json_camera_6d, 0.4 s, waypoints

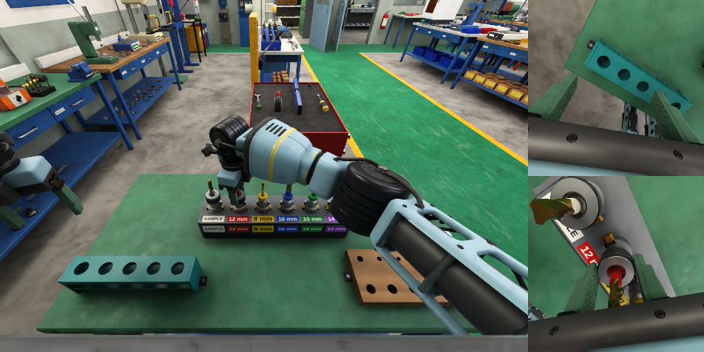R -78 56 615, -1 73 68, 27 -66 70, 42. L -439 78 419, -1 74 67, 94 -23 26, 90. Base. Head 0 42. Camera 599, 0 -74 -67
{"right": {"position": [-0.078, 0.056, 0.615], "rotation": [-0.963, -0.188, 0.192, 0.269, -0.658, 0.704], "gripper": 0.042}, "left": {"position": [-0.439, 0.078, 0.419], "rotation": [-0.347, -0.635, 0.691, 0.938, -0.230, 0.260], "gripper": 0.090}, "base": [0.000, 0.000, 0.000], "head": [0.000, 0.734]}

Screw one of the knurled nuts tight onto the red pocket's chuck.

{"right": {"position": [-0.078, 0.056, 0.615], "rotation": [-0.982, -0.132, 0.133, 0.187, -0.671, 0.717], "gripper": 0.053}, "left": {"position": [-0.439, 0.078, 0.419], "rotation": [-0.347, -0.635, 0.690, 0.938, -0.229, 0.260], "gripper": 0.090}, "base": [0.000, 0.000, 0.000], "head": [0.001, 0.735]}
